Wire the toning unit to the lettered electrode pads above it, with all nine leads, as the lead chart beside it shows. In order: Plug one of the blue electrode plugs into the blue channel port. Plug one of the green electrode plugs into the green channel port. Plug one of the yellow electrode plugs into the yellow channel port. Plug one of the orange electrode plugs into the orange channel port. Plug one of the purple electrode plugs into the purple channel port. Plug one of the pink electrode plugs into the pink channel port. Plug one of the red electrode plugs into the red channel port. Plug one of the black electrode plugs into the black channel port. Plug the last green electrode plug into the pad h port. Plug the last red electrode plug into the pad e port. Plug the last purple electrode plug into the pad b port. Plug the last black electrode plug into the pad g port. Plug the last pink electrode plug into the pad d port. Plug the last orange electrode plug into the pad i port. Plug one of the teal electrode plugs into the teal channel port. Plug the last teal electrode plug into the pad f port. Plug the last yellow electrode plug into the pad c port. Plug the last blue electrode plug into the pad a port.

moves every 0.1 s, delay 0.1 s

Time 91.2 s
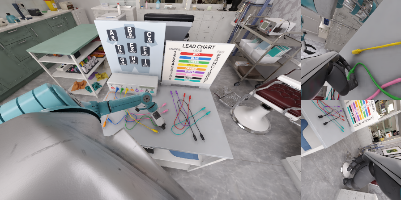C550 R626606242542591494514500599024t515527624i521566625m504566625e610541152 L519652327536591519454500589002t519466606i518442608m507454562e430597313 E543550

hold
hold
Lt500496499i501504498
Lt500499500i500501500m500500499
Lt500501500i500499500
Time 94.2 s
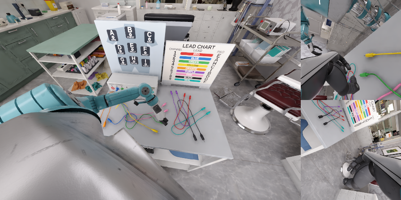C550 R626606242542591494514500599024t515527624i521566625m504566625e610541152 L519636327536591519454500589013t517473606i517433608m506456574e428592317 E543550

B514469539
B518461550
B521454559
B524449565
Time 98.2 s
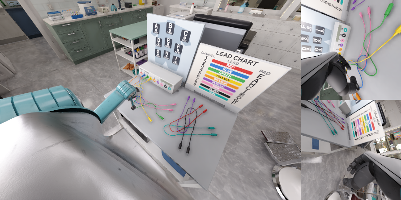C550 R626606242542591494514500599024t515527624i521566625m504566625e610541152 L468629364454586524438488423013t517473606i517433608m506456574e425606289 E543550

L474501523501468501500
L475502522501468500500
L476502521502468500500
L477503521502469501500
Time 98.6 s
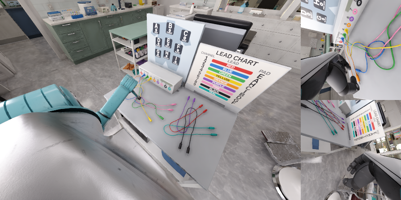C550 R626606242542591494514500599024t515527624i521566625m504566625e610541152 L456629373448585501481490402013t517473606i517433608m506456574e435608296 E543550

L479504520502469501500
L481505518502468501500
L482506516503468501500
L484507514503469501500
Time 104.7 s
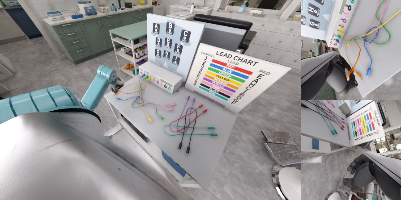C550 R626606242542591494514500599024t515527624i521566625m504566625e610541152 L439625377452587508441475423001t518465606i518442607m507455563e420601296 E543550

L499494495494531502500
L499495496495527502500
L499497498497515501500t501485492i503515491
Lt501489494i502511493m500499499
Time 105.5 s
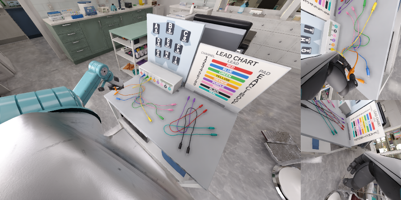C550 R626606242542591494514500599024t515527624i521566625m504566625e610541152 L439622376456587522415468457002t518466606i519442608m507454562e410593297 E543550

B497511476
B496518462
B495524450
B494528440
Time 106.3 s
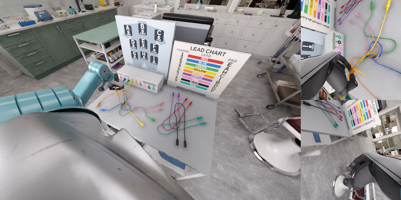C550 R626606242542591494514500599024t515527624i521566625m504566625e613541154 L439622376456587522415468457002t518466606i520442608m507454562e410593294 E543550

B495528440
B495523450
B496517462
B498511475
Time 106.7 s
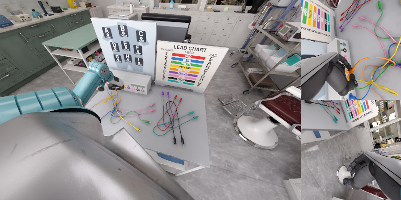C550 R626606242542591494514500599024t515527624i521566625m504566625e612541153 L439622376456587521415468457002t518466606i520442608m507454562e410593296 E543550

B499505489
hold
hold
hold
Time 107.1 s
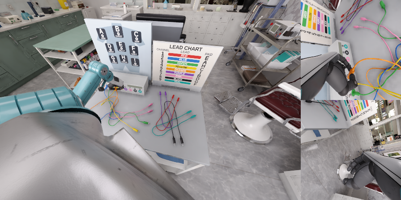C550 R626606242542591494514500599024t515527624i521566625m504566625e609541152 L439622376456587522415468457002t518466606i520442608m507454562e410593298 E543550

hold
hold
L499507504499510501500
L497516508498520503500
L496523512497524504500t502492496i501509495m500501501
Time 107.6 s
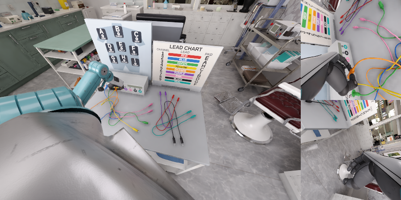C550 R626606242542591494514500599024t515527624i521566625m504566625e610541152 L439623377457587524413467462002t518466606i520442608m507454562e409593298 E543550

L496526515497525504500t502490495i501511494
L496529517498526504500t502488493i501512492
L497530518498525504500t502486492i501514491
L499526517499521503500t503484491i502515490
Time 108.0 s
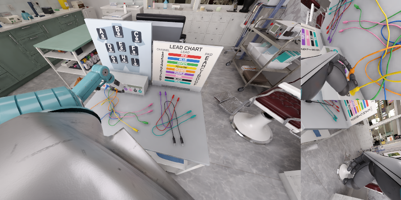C550 R626606242542591494514500599024t515527624i521566625m504566625e610541152 L437635383463586535408461498002t518466606i520442607m507455563e408588304 E543550

L500520515500516502500t503482490i502517489
L500511509500509502500
L500504503500503501500i504516489
L500500500t502484491i504515490
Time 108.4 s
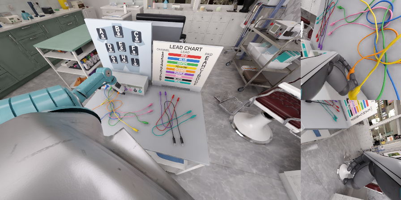C550 R626606242542591494514500599024t515527624i521566625m504566625e610541152 L437643389469585542412458520002t518465606i518443607m507455563e411586311 E543550

Lt501488494i502512493m500499499
Lt501492496i502508495
Lt501493497i501507496
Li498507495
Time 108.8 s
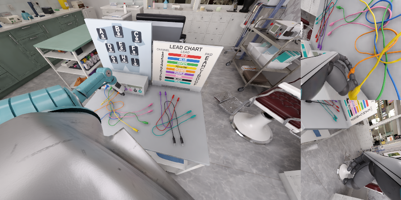C550 R626606242542591494514500599024t515527624i521566625m504566625e610541152 L437643390469585543412458520002t518465606i523443607m507454562e411586311 E543550

L500500499
hold
hold
hold
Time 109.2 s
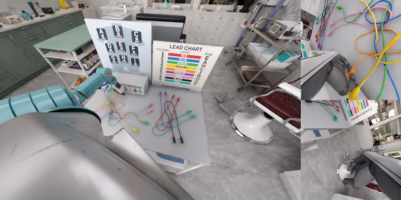C550 R626606242542591494514500599024t515527624i521566625m504566625e610541152 L437644389469585542412458520002t518466606i520442607m507454562e411586310 E543550

L502498503
L503497506
L503497507
L502499505
L501500504
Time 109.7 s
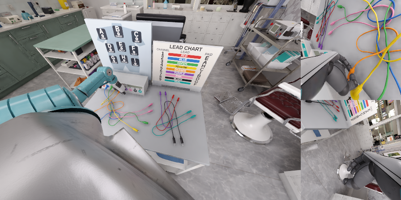C550 R626606242542591494514500599024t515527624i521566625m504566625e610541152 L438643391469585542412458520002t518466606i520442607m507454562e412585312 E543550

L501501504
hold
L501501502
L501502501
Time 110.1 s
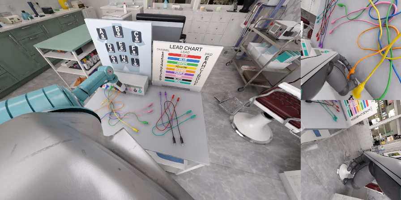C550 R626606242542591494514500599024t515527624i521566625m504566625e610541152 L439643393469585542412458520002t518466606i520442607m507454562e413585314 E543550

L501502501
L501502501
hold
L500501502501502500500t501491496i500509495m500501501
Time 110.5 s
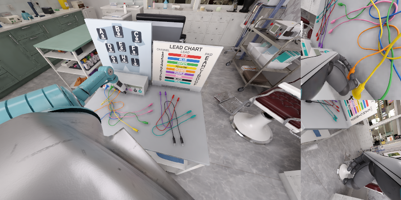C550 R626606242542591494514500599024t515527624i521566625m504566625e610541152 L439643393469585543412458520002t519466606i520442607m507454562e414586314 E543550

L499500504503503499500t501489494i501511494
L499499505504503499500t501487493i502512493
L499498505504503499500t501485492i503514491
L500498505t501484491i502516490
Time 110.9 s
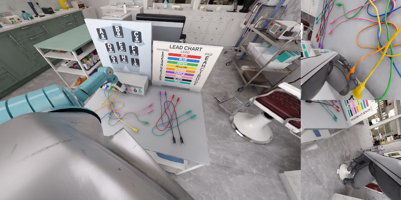C550 R626606242542591494514500599024t515527624i521566625m504566625e610541152 L439643394471584546412458522002t519465605i519442607m507455563e413586313 E543550

Lt502483491
L500498503
Li502517489
L500499503
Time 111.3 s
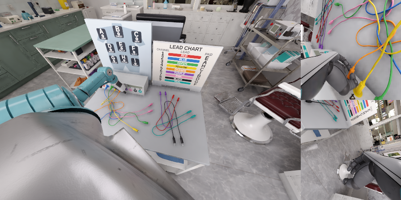C550 R626606242542591494514500599024t515527624i521566625m504566625e610541152 L439643395472583548412458523001t520465605i520442607m507455563e413586313 E543550

L499498506
L498497509
L499497511
L500497512
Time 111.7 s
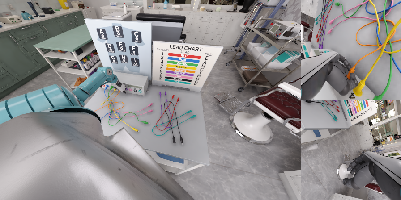C550 R626606242542591494514500599024t515527624i521566625m504566625e610541152 L438643396472583548412458523001t519465605i520442607m507455563e414585314 E543550

L501496512
L501497512
L501497510
hold
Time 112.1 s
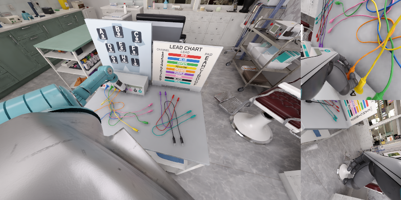C550 R626606242542591494514500599024t515527624i521566625m504566625e610541152 L439643397472584547412458523000t520464604i520442607m507455563e415585316 E543550

hold
L500498503t499488494i501513493
L500500498t500496498i500505498
L500500498t500501500i501500500
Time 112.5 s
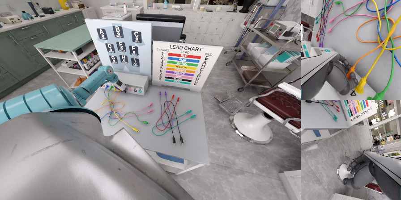C550 R626606242542591494514500599024t515527624i521566625m504566625e610541152 L439643397472583548412458523001t520464605i520442607m507455563e415585316 E543550

Lt501501500i501499500
Lt501502501i501498500
L500499499t501502499i500498499
L502493495t500506500i499494499m500500502
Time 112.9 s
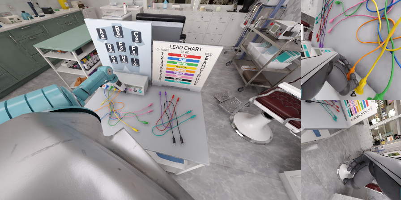C550 R626607242542591494514500599024t515527624i521566625m504566625e610541152 L439643396472583548412458522004t520467605i520440608m507455563e414585314 E543550

L505486491t498507502i498494500m500501506e494501493
L510479486t498504501e492501491
L516474482500500499500t497501501i498498501m500500506e491500490
L525470481500499497500m500500506
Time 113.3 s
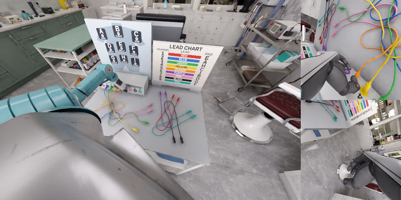C550 R626606242542591494514500599024t515527624i521566625m504566625e610541152 L442636392473583549412458522013t519473606i519434608m507456568e411585312 E543550

L534468481500497495500t499500500i499500500
L542469484500496493500
L547472488501496491500m500500501
L550477492501496490500
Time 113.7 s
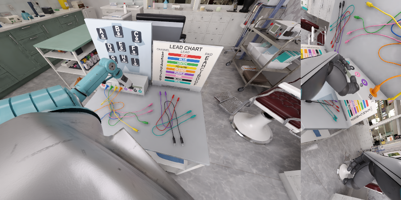C550 R626606242542591494514500599024t515527624i521566625m504566625e610541152 L458622384477585548408465518013t517472606i517433608m507456573e411586310 E543550

L553483496501495490500m500500501
L555491501501495490500e529512512
L556498504502495491500e534514510
L555506508502495491500e537515508
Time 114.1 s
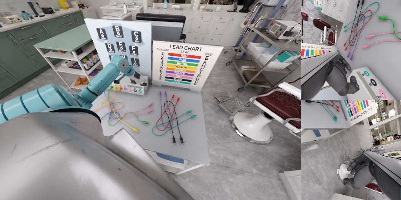C550 R626606242542591494514500599024t515527624i521566625m504566625e610541152 L482617383485586548403478510013t517473606i517433608m507456574e420590315 E543550

L554512511502496491500e538515505
L551519513503496491500e539515501
L548524515503495491500
L543529515503495491500
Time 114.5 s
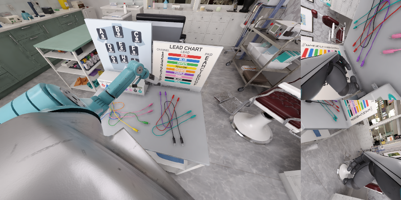C550 R626607242542591494514500599024t515527624i521566625m504566625e610541152 L505623388493586550401490503013t517473606i517433608m507456574e437596318 E543550

L536532513504495491500
L525532510
L515529506501499498500
L506518504
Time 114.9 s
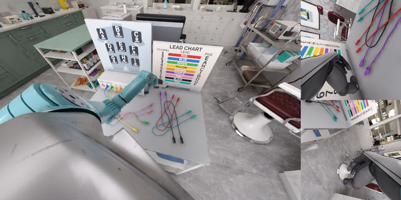C550 R626607242542591494514500599024t515527624i521566625m504566625e610541152 L519636394498585553400500496013t517473606i517433608m507456574e450600316 E543550

L501507501
hold
hold
hold
hold
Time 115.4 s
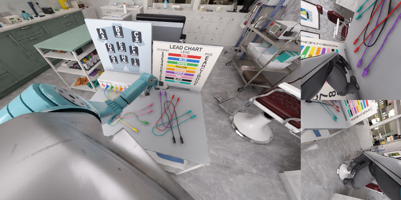C550 R626607242542591494514500599024t515527624i521566625m504566625e610541152 L520639394498585553400500496013t517473606i517433608m507456574e452601316 E543550

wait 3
L493514499500501500500
L487526498
L490525498
L498517499
